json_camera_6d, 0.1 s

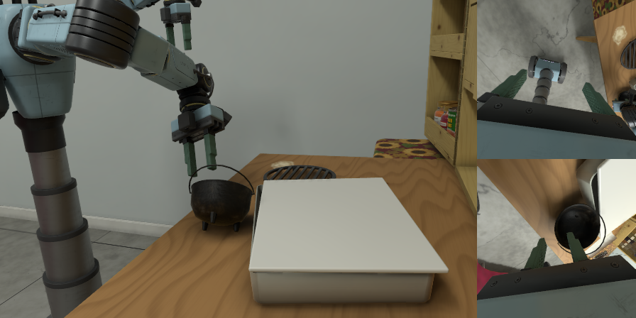R -77 18 814, 13 93 -35, 81 -30 -50, 42. L -183 -348 1211, 7 96 27, 53 20 -83, 110. Camera 1248, -7 -96 -27
{"right": {"position": [-0.077, 0.018, 0.814], "rotation": [0.568, 0.220, 0.793, 0.813, -0.302, -0.498], "gripper": 0.042}, "left": {"position": [-0.183, -0.348, 1.211], "rotation": [0.847, -0.196, 0.494, 0.527, 0.195, -0.827], "gripper": 0.110}}

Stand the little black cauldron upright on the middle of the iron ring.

{"right": {"position": [-0.077, 0.023, 0.812], "rotation": [0.569, 0.219, 0.793, 0.812, -0.302, -0.499], "gripper": 0.042}, "left": {"position": [-0.183, -0.348, 1.211], "rotation": [0.847, -0.196, 0.494, 0.527, 0.195, -0.827], "gripper": 0.110}}
